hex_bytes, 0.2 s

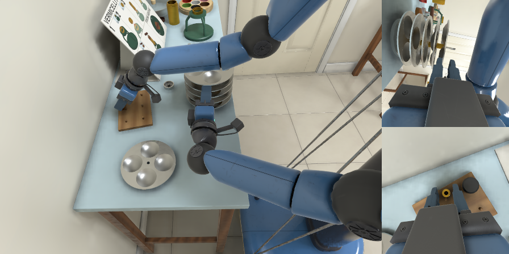R -288 578 574, -59 80 11, 17 0 98, 33. L 16 478 499, 9 -2 100, -1 -100 -2, 16. Base. Camera 1442, -5 79 61, 100 6 0

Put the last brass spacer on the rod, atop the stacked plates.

7FE806812800800800FF6800800800800800800D54800800800
